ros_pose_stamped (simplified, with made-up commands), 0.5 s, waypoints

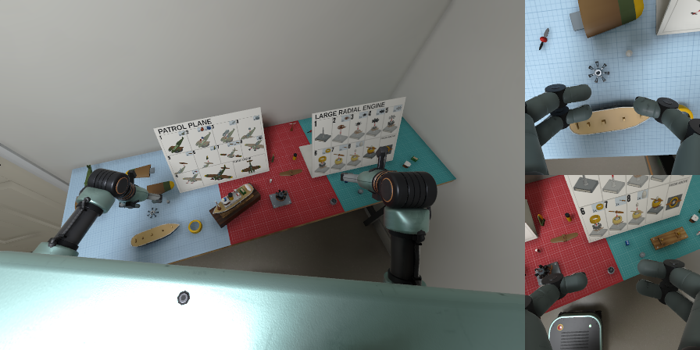R 459 -264 318, 60 -6 -80, 1 -100 8, 48, tips 0 -34 129, 12 32 130, -12 31 131. L 395 460 130, 17 9 -98, 22 -97 -5, 41, tips 0 30 130, 12 -28 131, -12 -28 130. Base. Camera 119 7 863, 51 4 -86, 8 -100 0
right_pose: {position: {x: 0.4593, y: -0.2641, z: 0.3178}, orientation: {x: 0.947, y: 0.019, z: 0.318, w: 0.035}}
right_gripper: {position: 0.0482}
right_thumb: {thumb_x: 0.0000, thumb_y: -0.0335, thumb_z: 0.1290}
right_index: {index_x: 0.0115, index_y: 0.0320, index_z: 0.1305}
right_middle: {middle_x: -0.0115, middle_y: 0.0315, middle_z: 0.1306}
left_pose: {position: {x: 0.3954, y: 0.4602, z: 0.1303}, orientation: {x: -0.990, y: -0.108, z: -0.088, w: 0.036}}
left_gripper: {position: 0.0409}
left_thumb: {thumb_x: 0.0000, thumb_y: 0.0297, thumb_z: 0.1298}
left_index: {index_x: 0.0115, index_y: -0.0284, index_z: 0.1306}
left_middle: {middle_x: -0.0115, middle_y: -0.0282, middle_z: 0.1302}
base: {forward: 0.0000, left: 0.0000, turn_left: 0.000}

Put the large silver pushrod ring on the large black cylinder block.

right_pose: {position: {x: 0.4594, y: -0.2642, z: 0.3177}, orientation: {x: 0.947, y: 0.019, z: 0.317, w: 0.035}}
right_gripper: {position: 0.0480}
right_index: {index_x: 0.0115, index_y: 0.0320, index_z: 0.1304}
right_middle: {middle_x: -0.0115, middle_y: 0.0316, middle_z: 0.1305}
left_pose: {position: {x: 0.3989, y: 0.4953, z: 0.0374}, orientation: {x: -0.994, y: 0.112, z: -0.003, w: 0.003}}
left_gripper: {position: 0.0408}
left_thumb: {thumb_x: 0.0000, thumb_y: 0.0296, thumb_z: 0.1304}
left_index: {index_x: 0.0115, index_y: -0.0285, index_z: 0.1306}
left_middle: {middle_x: -0.0115, middle_y: -0.0277, middle_z: 0.1301}
base: {forward: -0.0001, left: 0.0000, turn_left: 0.000}
